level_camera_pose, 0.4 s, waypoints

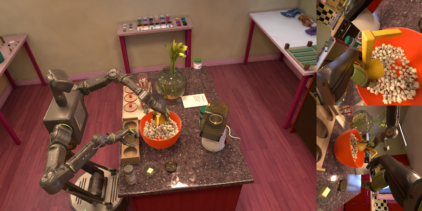R -216 1099 938, 71 70 -5, 32 -25 91, 42, tips 15 19 124, 24 75 125, 6 76 125, -10 40 66, -21 39 59. L -70 1176 1188, -10 99 13, -99 -11 5, 67, tips 17 -6 125, 21 -88 126, 4 -89 125, -13 -90 121, -28 -85 109. Base. Camera 2267, -5 66 75, 100 7 0
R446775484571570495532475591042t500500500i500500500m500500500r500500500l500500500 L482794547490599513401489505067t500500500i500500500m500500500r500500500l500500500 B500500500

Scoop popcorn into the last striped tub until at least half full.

R446775484571570494532475591042t500499500 L483792546490599511401490505053t500469496i500517500m500509499r501503500
